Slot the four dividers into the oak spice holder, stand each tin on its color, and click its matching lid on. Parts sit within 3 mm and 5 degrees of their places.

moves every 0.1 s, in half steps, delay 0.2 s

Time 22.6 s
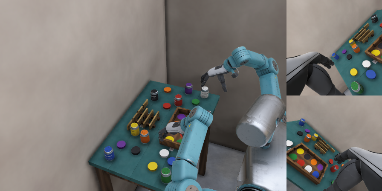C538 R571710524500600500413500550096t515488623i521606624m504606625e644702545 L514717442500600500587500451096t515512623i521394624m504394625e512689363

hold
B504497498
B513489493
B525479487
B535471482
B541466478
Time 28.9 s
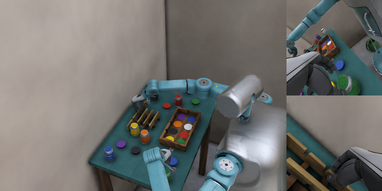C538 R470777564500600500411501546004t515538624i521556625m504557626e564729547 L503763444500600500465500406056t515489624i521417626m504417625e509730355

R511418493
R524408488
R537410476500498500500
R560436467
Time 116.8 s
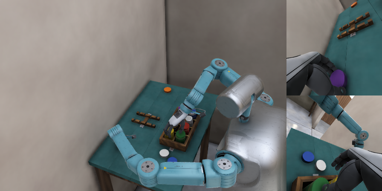C538 R519761495490599496410489459052t515512624i521580626m504579625e586713568 L444784503500600500521500402044t515483624i521424625m504424625e484736418

R500538502t501502501
R499534502
R499528504
R499522504
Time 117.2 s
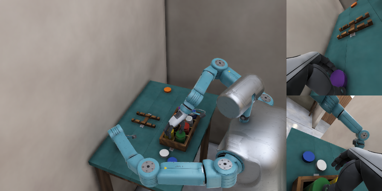C538 R519762495491600497410491458051t514513623i521580626m504579625e585712568 L444784503500600500521500402044t515483624i521424625m504424625e484736418

R499518504t502501502
R499512502t502501501
R499496502t502501501
R500478508 L500498500
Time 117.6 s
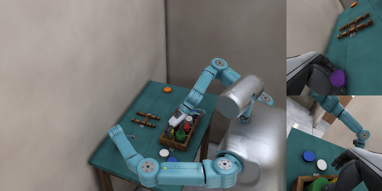C538 R519762495492600497409491458051t514514625i521580626m504579625e585712568 L444784503500600500521500402044t515483624i521424625m504424625e484736418

R500456533499504502500 L504484501
R501448562499508502500t500497500i500502500m500503500 L514470507
R501466588500510500500t499497499 L538458519
R501494605501512498500t499497499e560506535 L564456534
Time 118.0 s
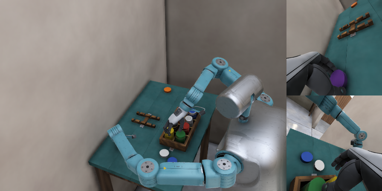C538 R519758498492600496409491459050t516515625i521580626m504579625e588711569 L444783503500600500521500402044t515483624i521424625m504424625e484735418

R501512613501514498500 L583460543
R500518615501514498500 L593470549e502472516
R500520615501514498500 L597476550t500486498m501504499
R499520614501514498500 L597478550
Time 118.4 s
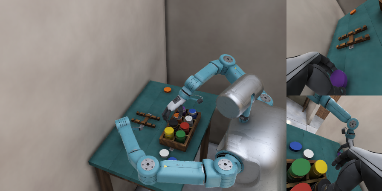C538 R519755521492600498405491469055t515511624i521582626m504582625e603714578 L458773510500600500521500402044t515483624i521424625m504424625e484729419

R501520613501514498500 L599478550
R501520613501514496500e538516513 L597480550
R499520614501514496500e529514509 L597480550
R499518612501514498500e527514508 L597480550
